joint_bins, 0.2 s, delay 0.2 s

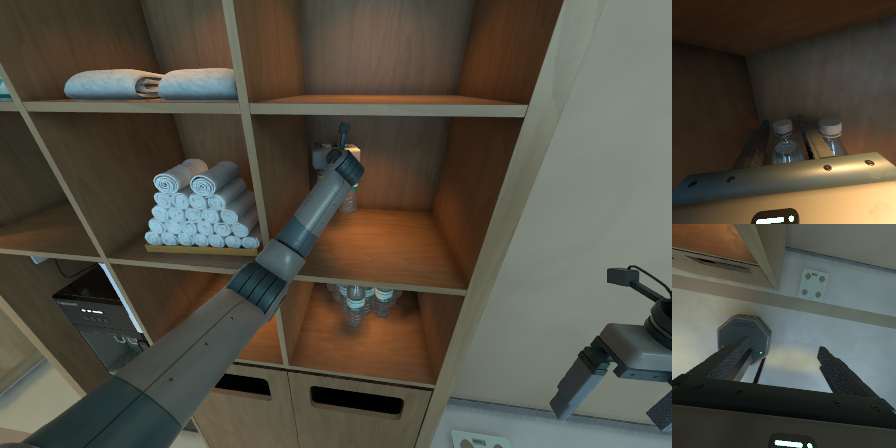R joints -21 114 20 138 -77 72 -125, 383 -385 1204, 0 0 -100, 0 -100 0, 128. L joints 71 -3 -30 63 -32 -61 48, 980 121 1462, 95 30 0, 30 -95 0, 53. Torso joints 887. Base. Head 6 29. Camera 147 6 1639, 87 9 -48, 10 -99 0

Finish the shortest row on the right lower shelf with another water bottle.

128 128 128 128 128 128 128 255 129 128 128 128 128 127 128 47 128 128 128 128 128 128
